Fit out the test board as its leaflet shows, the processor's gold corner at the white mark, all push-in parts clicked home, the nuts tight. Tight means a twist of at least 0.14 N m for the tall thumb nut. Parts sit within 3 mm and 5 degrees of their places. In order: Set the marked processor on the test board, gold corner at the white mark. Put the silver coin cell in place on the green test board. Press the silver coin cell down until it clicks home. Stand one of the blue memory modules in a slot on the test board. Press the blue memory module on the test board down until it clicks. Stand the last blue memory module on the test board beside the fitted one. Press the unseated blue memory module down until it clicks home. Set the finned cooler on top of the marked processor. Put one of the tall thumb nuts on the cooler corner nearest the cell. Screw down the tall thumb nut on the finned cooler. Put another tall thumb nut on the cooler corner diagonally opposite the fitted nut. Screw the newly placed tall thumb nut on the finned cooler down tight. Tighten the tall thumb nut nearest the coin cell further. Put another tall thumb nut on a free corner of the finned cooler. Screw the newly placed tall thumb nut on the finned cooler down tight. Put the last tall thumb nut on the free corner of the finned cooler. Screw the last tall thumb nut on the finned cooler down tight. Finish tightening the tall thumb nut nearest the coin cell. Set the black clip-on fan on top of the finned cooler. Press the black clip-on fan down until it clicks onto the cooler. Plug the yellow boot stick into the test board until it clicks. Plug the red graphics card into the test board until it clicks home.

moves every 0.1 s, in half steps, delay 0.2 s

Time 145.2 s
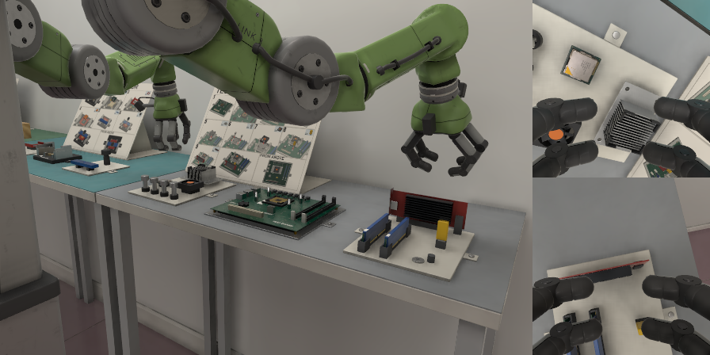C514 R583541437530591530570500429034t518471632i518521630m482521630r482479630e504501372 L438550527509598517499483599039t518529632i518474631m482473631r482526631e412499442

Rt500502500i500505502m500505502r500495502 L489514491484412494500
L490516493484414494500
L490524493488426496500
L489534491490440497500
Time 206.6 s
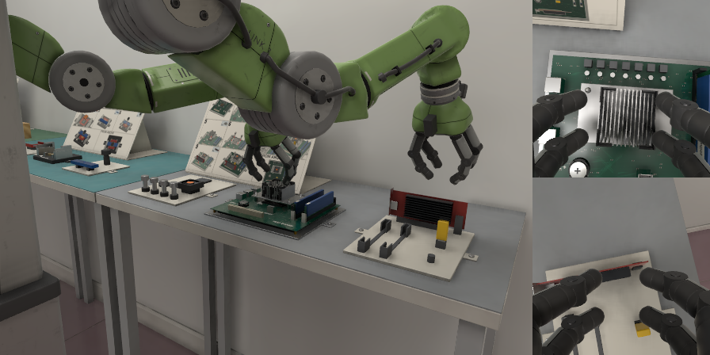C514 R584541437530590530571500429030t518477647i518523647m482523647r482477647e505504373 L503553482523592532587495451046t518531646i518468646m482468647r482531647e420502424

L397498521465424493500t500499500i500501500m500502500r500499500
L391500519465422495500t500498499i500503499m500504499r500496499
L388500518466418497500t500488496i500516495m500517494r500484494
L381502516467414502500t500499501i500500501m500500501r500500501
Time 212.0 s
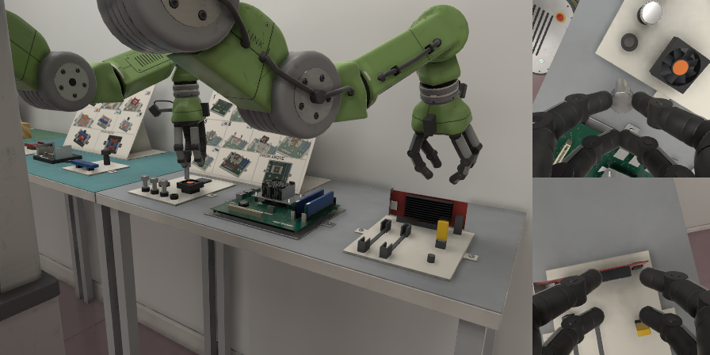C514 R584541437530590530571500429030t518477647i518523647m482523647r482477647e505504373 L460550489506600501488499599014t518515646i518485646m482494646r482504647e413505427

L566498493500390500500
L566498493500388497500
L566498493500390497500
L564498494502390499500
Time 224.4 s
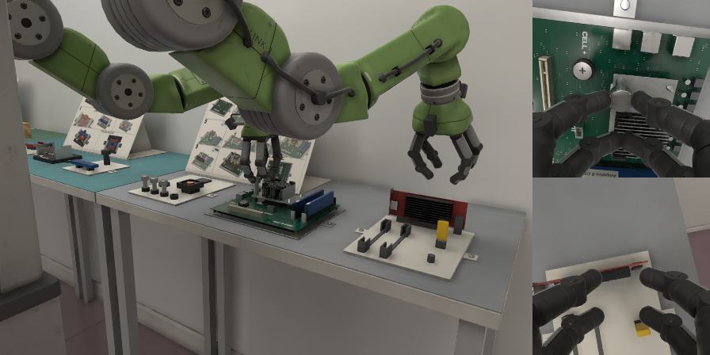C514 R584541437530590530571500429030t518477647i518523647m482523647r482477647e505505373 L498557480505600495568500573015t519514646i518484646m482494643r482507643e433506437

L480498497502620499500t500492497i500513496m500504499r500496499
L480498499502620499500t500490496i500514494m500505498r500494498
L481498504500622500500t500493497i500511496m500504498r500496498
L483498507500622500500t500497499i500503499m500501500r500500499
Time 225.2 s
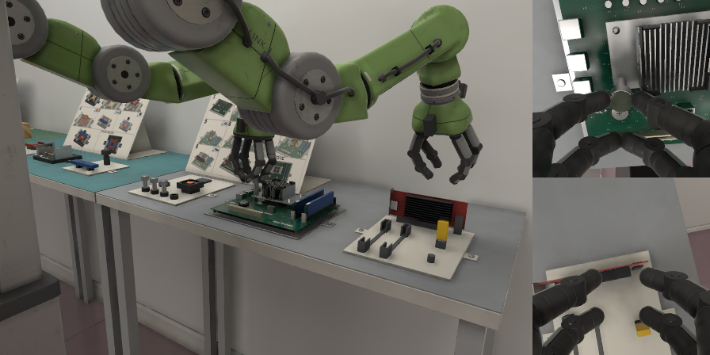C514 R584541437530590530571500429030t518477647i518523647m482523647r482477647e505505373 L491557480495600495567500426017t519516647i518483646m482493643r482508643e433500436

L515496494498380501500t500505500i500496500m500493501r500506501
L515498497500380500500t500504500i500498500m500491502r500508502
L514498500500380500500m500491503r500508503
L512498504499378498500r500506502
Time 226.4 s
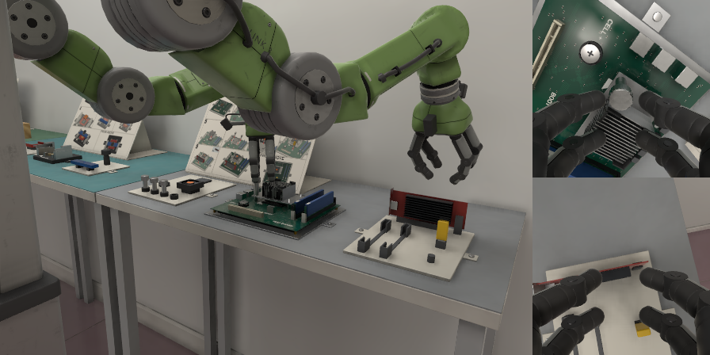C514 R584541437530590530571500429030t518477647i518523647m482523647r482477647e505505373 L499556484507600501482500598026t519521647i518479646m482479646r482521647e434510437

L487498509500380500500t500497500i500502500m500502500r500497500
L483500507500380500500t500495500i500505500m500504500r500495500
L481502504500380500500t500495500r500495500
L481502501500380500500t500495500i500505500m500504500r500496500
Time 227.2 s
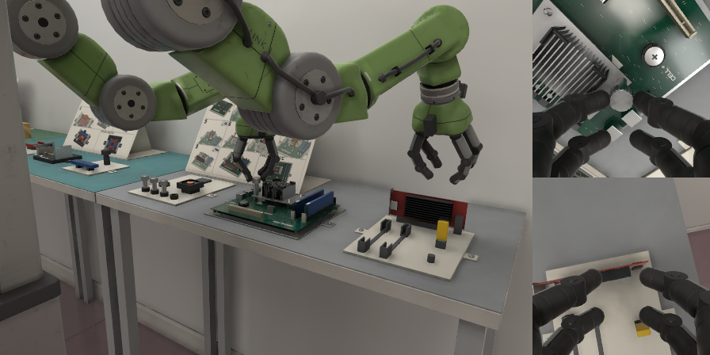C514 R584541437530590530571500429030t518477647i518523647m482523647r482477647e505505373 L493557487498600507405500467016t519516647i518484647m482485646r482513646e434512437

Lt500477488i500533482m500521488r500479487
L500498500502508499500t500478490i500532484m500520490r500480489
L506498501502550499500
L511498502500594500500i500531484
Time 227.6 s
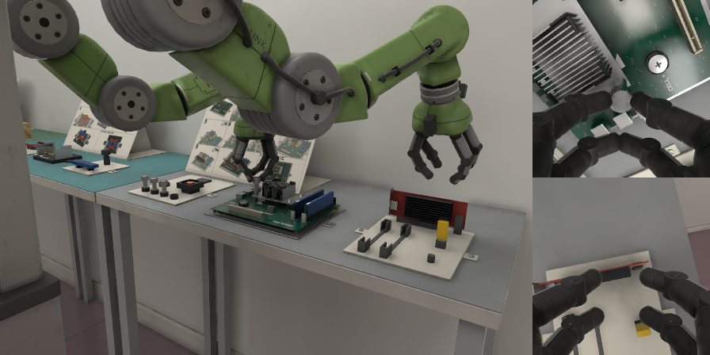C514 R584541437530590530571500429030t518477647i518523647m482523647r482477647e505505373 L493557487497600506407500464013t519514646i518485646m482494642r482504641e434512437

L514498500500616500500t500480490i500529485m500518490r500482490
L514498495500620500500t500483492i500525488m500514493r500486493
L513498491500620500500t500485494i500522490m500511495r500489495
L512498489500620500500t500487495i500519492m500509496r500491496
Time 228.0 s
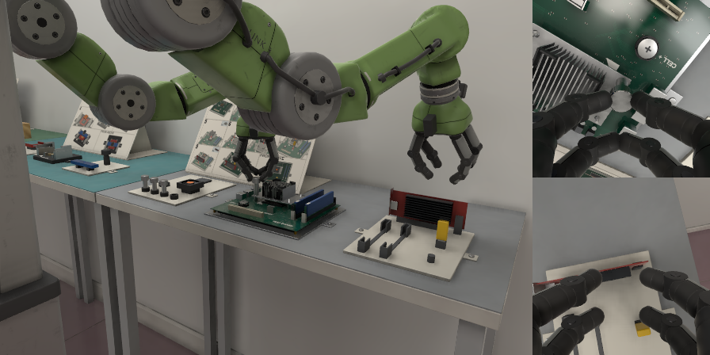C514 R584541437530590530571500429030t518477647i518523647m482523647r482477647e505505373 L496557487502600507405500530013t519514646i518485646m482494642r482504642e434511437

L508498487500620500500t500488495i500517493m500507497r500493497
L504498485500622500500t499489496i500515494m500505498r500495498
L502498482500622500500t499491497i500513495m500503499r500497499
L497498482500620500500t500492497i500512495m500501499r500499499
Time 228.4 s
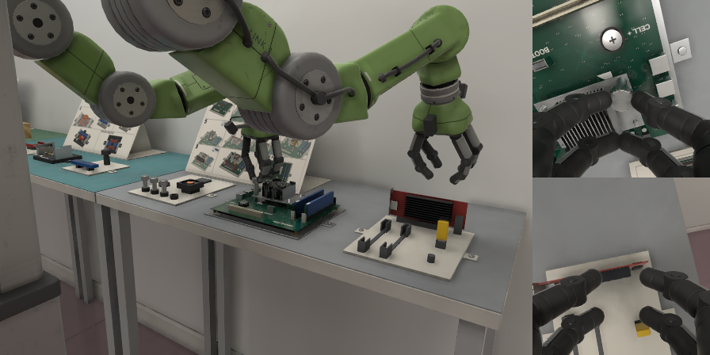C514 R584541437530590530571500429030t518477647i518523647m482523647r482477647e505505373 L498557484506600502463500593014t519515646i518485646m482493643r482505643e434510437

L493498483500620500500t500493497i500510496m500501500r500500499
L491498484500620500500t500495498i500508498m500498501r500501501
L488498486500622500500r500502501
L485498489500622500500t500494498i500510497m500501500r500499500
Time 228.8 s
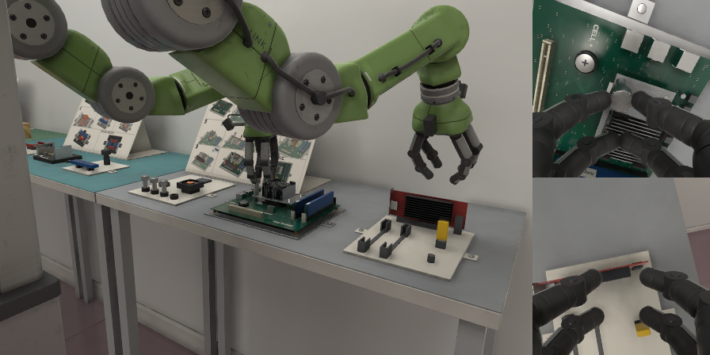C514 R584541437530591530571500429030t518477647i518523647m482523647r482477647e505505373 L498557481506600497550500587015t519515647i518484646m482492643r482506643e434508437

L483500493499620498500m500501500
L480500497499620498500t500495498i500509497m500499500r500500499
L480498499500622500500t500496498i500507497m500498500r500502500
L481500504502620499500t500497499i500505498r500502501
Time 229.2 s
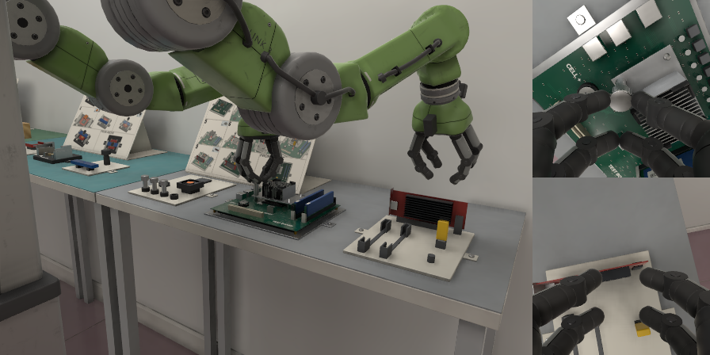C514 R584541437530590530571500429030t518477647i518523647m482523647r482477647e505505373 L495557478501600493599500515015t519515647i518484647m482491644r482506644e433504437

L483500507502620499500t500499499i500501499m500501500r500500501
L486498508500604500500t500499500i500499500m500501500r500499500
L496498501500522500500t500501500i500499500m500499500r500500499e501486502
L504498492500432500500t500502500i500498500m500498500r500502499
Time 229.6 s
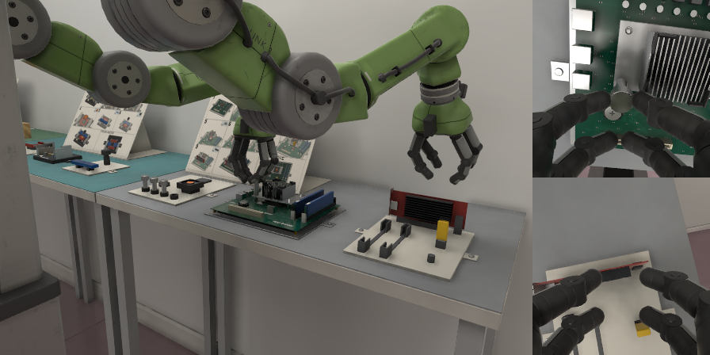C514 R584541437530591530571500429030t518477647i518523647m482523647r482477647e505505373 L492557480496600495575500434016t519516647i518483647m482490644r482508644e433501436

L510496490500388500500t500503500i500497500m500497500r500503500
L515494494500380500500t500505500i500495500m500494501r500508501
L516496498500380500500i500497500m500492502r500510502
L516498501500380500500m500493502r500509502
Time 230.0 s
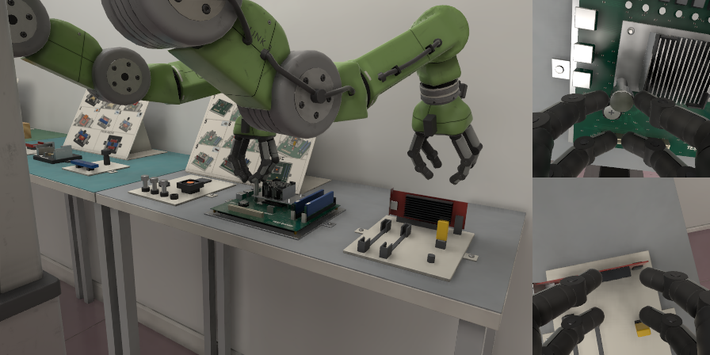C514 R584541437530590530571500429030t518477647i518523647m482523647r482477647e505504373 L493556479498600493597500475021t519518647i518481647m482489644r482509643e433502436

L513500505499378498500m500495501r500506502
L511498509499380498500m500497501r500504502
L508498511500380500500
L506498513500378500500
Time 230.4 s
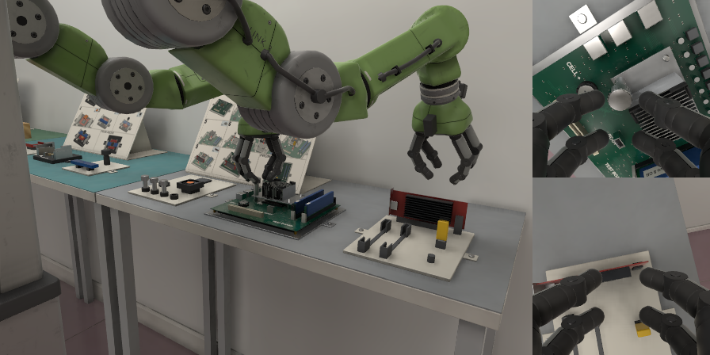C514 R584541437530591530571500429030t518477647i518523647m482523647r482477647e505504373 L497556480504600494581500559027t519521647i518479647m482481646r482519646e433506437

L503498515500378500500m500499500r500501500
L499498516500380500500
L494500516500380500500
L492500516500380500500
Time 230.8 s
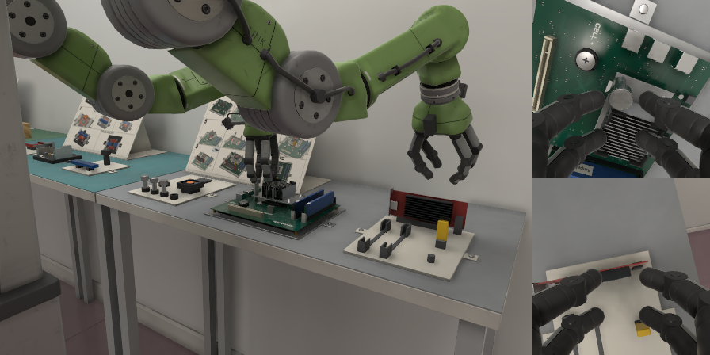C514 R584541437530590530571500429030t518477647i518523647m482523647r482477647e505504373 L499556483507600500504500600027t519521647i518479647m482480647r482521647e434509437

L489498513500380500500
L485498510500380500500t500497500i500503500m500502500r500497500
L483500507500380500500t500495500i500505500m500505500r500495500
L481502504500380500500t500495500i500505500r500495500
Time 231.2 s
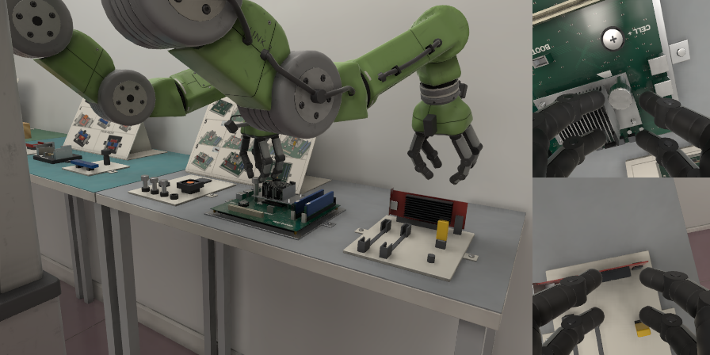C514 R584541437530590530571500429030t518477647i518523647m482523647r482477647e505504373 L497556486505600505425500566027t519521647i518479647m482479646r482521647e434510437

L483502500500380500500t500495500i500505500m500505500r500495500
L483502497500388500500t500495499i500507498m500507498r500492498
L488500496500428500500t500484493i500524489m500523490r500476489
Lt500473485i500536478m500534479r500465478
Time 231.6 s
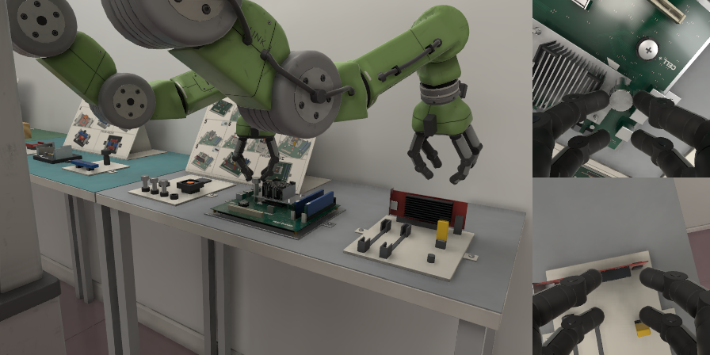C514 R584541437530590530571500429030t518477647i518523647m482523647r482477647e505504373 L494557487499600507401500483017t519516647i518483647m482485646r482515647e434511437

Lt500478488i500532482m500524485r500476485
Lt500480491i500528487m500517491r500483491
L500498500502508499500t500483493i500524489m500513494r500487494
L506498501500550500500t500484493i500523490
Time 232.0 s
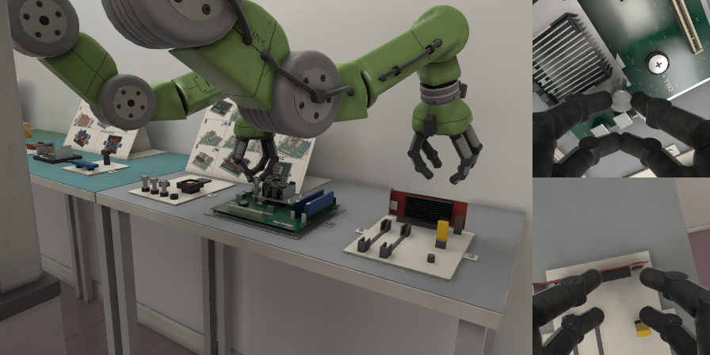C514 R584541437530590530571500429030t518477647i518523647m482523647r482477647e505504373 L493557487497600506407500463013t519514646i518485646m482495642r482505642e434512437

L511498502500594500500t500485494i500521491m500511495r500489495
L514498500500616500500t500487495i500519492m500509496r500491496
L514498495500620500500t500488495i500517493m500507497r500493497
L513498491500620500500t500489496i500515495m500505498r500495498
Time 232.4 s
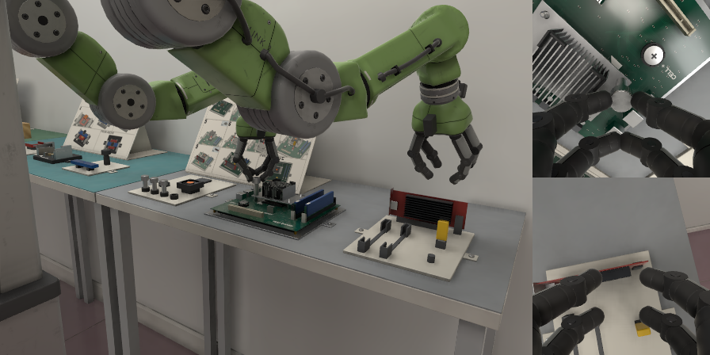C514 R584541437530590530571500429030t518477647i518523647m482523647r482477647e505504373 L495557487501600507400500508014t519515646i518485646m482494643r482505643e434511437

L512498489500620500500t500491497i500513496m500503499r500497499
L508498487500622500500t500492497i500511496m500502499r500498499
L504500485500622500500t500493497i500509497m500501500r500499500
L500500483499620498500t500495498i500508497m500498501r500501501
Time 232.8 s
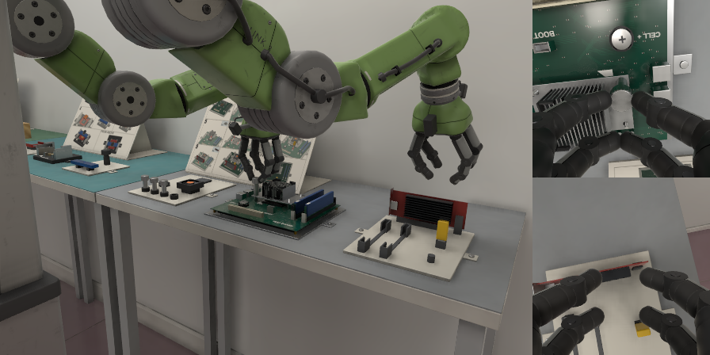C514 R584541437530590530571500429030t518477647i518523647m482523647r482477647e505504373 L498557485505600504444500583014t519515647i518484647m482493643r482506643e434510437

L497498482499620498500t500496499i500507498m500497501r500503501
L493500483500620500500t500497499i500505498m500497501r500503501
L491500484502622499500i500505499m500497501r500504501
L488500486502620499500i500504499m500497501
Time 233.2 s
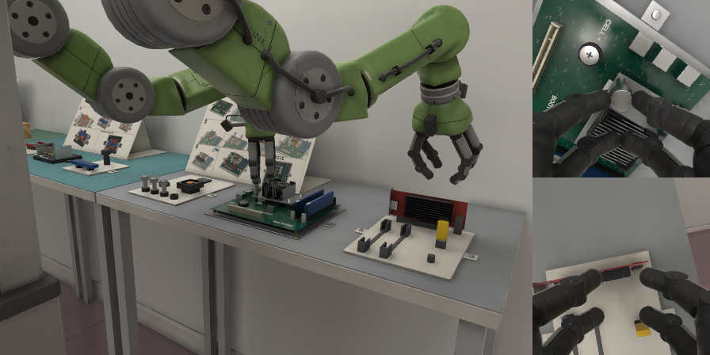C514 R584541437530590530571500429030t518477647i518523647m482523647r482477647e505504373 L499557482507600498529500596015t519515647i518484647m482491644r482508644e434508437

L485500489500620500500i500506499m500499501r500501501
L483500493500620500500t499495498i500509497m500502499r500498499
L480500497500622500500t499494498i500510497m500504499r500496499
L480498499500620500500i500509497m500503499
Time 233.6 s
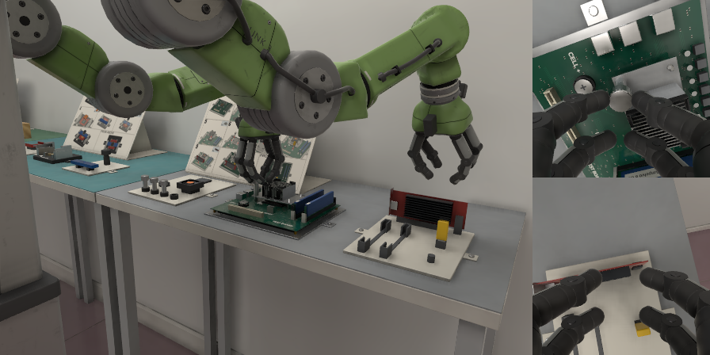C514 R584541437530590530571500429030t518477647i518523647m482523647r482477647e505504373 L496557479503600494593500537016t519515647i518483647m482489645r482511645e433505437

L481498501500622500500t500496499i500506498m500501500r500499500
L482498506500622500500t500499499i500502499m500499500r500501500
L486498508500604500500t500501500i500499500m500498501r500503501
L496498501500522500500t500501500i500498500m500497501r500504501
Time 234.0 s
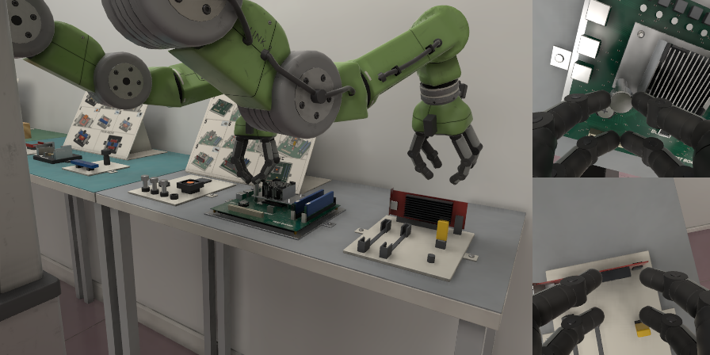C514 R584541437530591530571500429030t518477647i518523647m482523647r482477647e505504373 L492557479497600494587500451015t518515647i518484647m482492645r482507644e433501436

L504498492500432500500t500502500i500497500m500496500r500504500
L510496490500388500500t500503500i500497500m500496500r500504500
L515494494500380500500t500506500i500496500m500493500r500507500
L516496498500380500500m500493501r500508501
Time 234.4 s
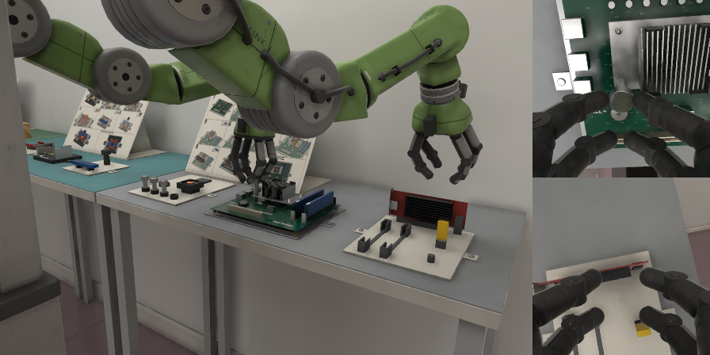C514 R584541437530590530571500429030t518477647i518523647m482523647r482477647e505504373 L492557479497600494589500454019t518517647i518481647m482488645r482511645e433502436

L514498502500380500500t500502500i500499499m500494501
L513500505502380499500m500496501r500504501
L513498508502380499500r500503501
L510498510499380498500m500498501
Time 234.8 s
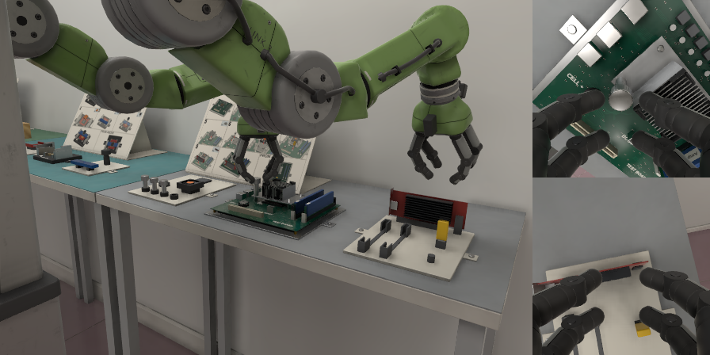C514 R584541437530591530571500429030t518477647i518523647m482523647r482477647e505504373 L496556479502600494592500540027t518522647i518479647m482481646r482519646e434506437

L505498514499378498500
L502500516500380500500
L500498517500380500500
L496498515500380500500
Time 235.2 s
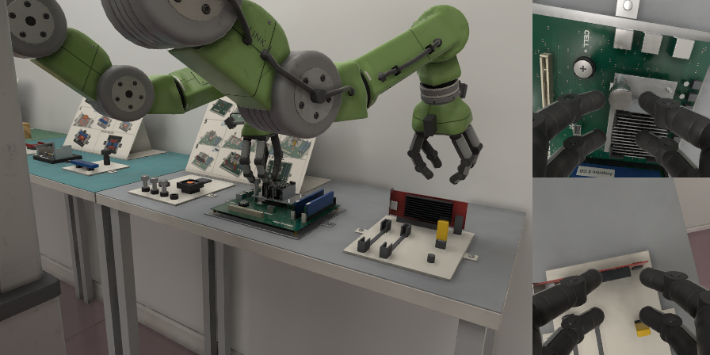C514 R584541437530590530571500429030t518477647i518523647m482523647r482477647e505504373 L498556482507600498526500597026t518521647i518479646m482479647r482521646e434509437

L492498513500380500500
L488500511500380500500
L485500510500380500500t500497500i500502500m500503500r500498500
L484500509500378500500t500495500i500504500m500505500r500495500
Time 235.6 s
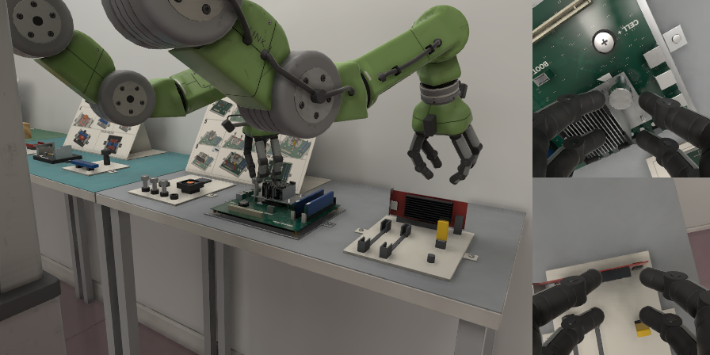C514 R584541437530590530571500429030t518477647i518523647m482523647r482477647e505504373 L498556485506600504441500581026t518521647i518479646m482479647r482521646e434511437

L482502506500380500500t500495500m500505500
L481502501500380500500t500496500i500504500m500505500r500495500
L482502498500388500500t500499500i500500501m500501500r500499500
L488500496500430500500t500487495i500517493m500518492r500483493
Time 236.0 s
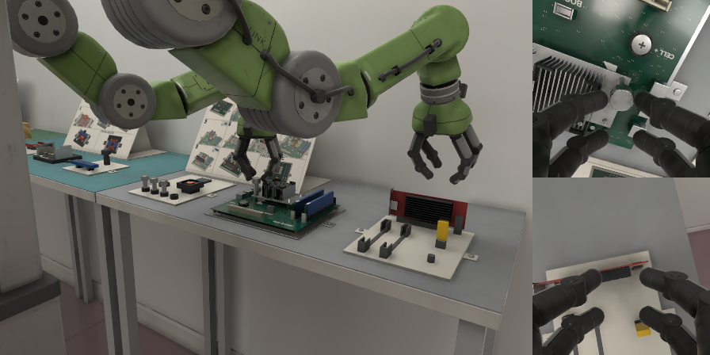C514 R584541437530590530571500429030t518477647i518523647m482523647r482477647e505504373 L494557487500600507400500505018t518517647i518482646m482483647r482517646e434512437

L495500496500474500500t500476487i500532482m500532481r500468482
Lt500474485i500536478m500534478r500467479
Lt500478489i500530484m500520488r500480488
L500496500502510499500t500480490i500528486m500518490r500482490
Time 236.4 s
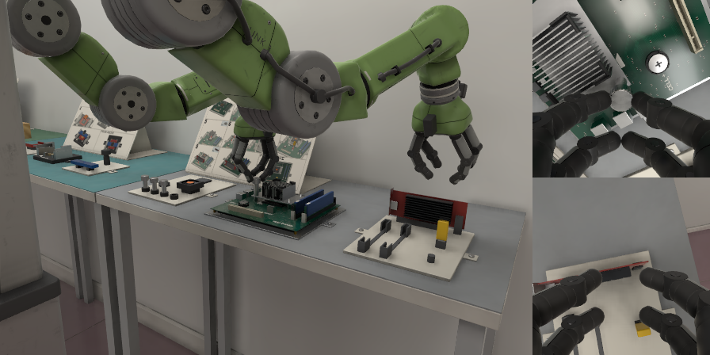C514 R584541437530590530571500429030t518477647i518523647m482523647r482477647e505504373 L492557487497600506407500462013t518514646i518485645m482495642r482506642e434512437

L506496501500550497500t500480491i500528487m500518491r500482491
L513496501500594500500t500481491i500527487r500483491
L516496498500616500500m500517491r500483491
L515498494500620500500t500482492i500525488m500515492r500485492
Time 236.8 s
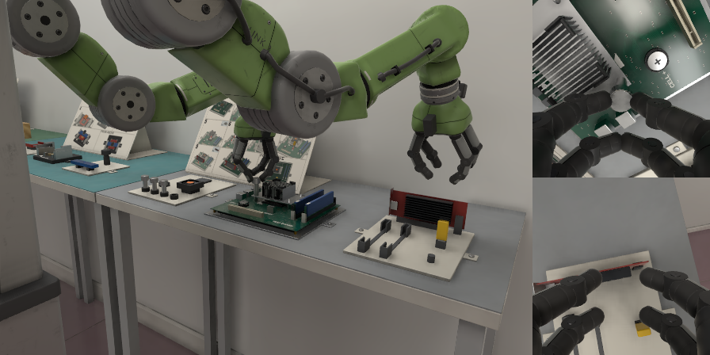C514 R584541437530590530571500429030t518477647i518523647m482523647r482477647e505504373 L493557487499600507401500486013t518514646i518485646m482495642r482506642e434512437

L513498491500620500500t500484493i500523490m500513494r500487494
L511498487500620500500t500485494i500521491m500512495r500488495
L508498484500620500500t500486494i500520491m500511495r500489495
L506498484500622500500t500487495i500518493m500509496r500491496
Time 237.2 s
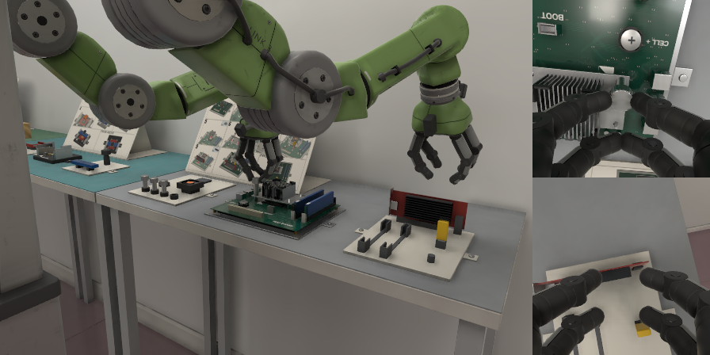C514 R584541437530591530571500429030t518477647i518523647m482523647r482477647e505504373 L497557486505600505427500568013t518514646i518485646m482495643r482506643e434511437

L500498483500622500500t500488496i500515494m500507497r500493497
L497498482500620500500t500492497i500511496m500504498r500495498
L493498483500620500500t500497499i500504499m500502499r500498499
L490498485500612500500t500501500i500500499m500500499r500500499
